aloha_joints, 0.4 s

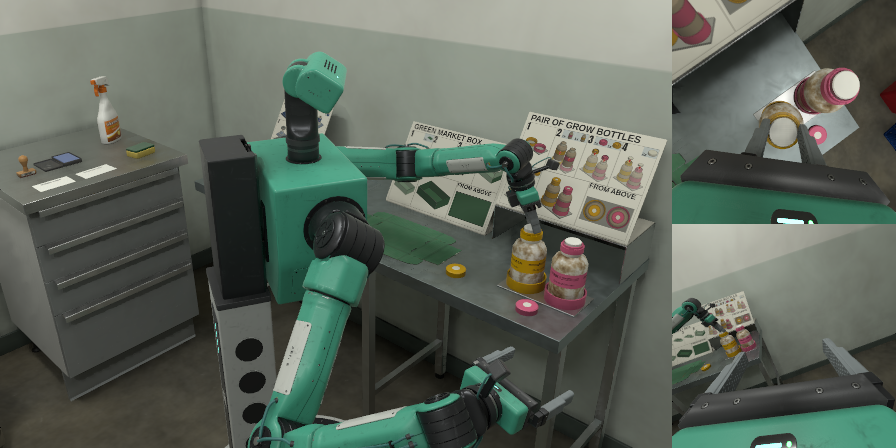R joints -36 27 82 117 122 -72 136, 273 -616 265, 94 32 -7, 31 -94 -12, 110. L joints 76 15 -66 87 -121 95 46, 677 -7 192, 32 -11 -94, -31 -95 0, 41. Torso joints 605. Base. Camera -286 -1327 968, 27 86 -44, 95 -31 -2
[1.318, 0.254, -1.151, 1.517, -2.104, 1.663, 0.801, 0.37, -0.628, 0.467, 1.426, 2.035, 2.128, -1.253, 2.365, 1.00, 0.605, 0.000, 0.000, 0.000]

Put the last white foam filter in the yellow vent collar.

[1.319, 0.255, -1.152, 1.518, -2.102, 1.663, 0.796, 0.50, -0.628, 0.467, 1.426, 2.036, 2.128, -1.253, 2.365, 1.00, 0.605, 0.000, 0.000, 0.000]
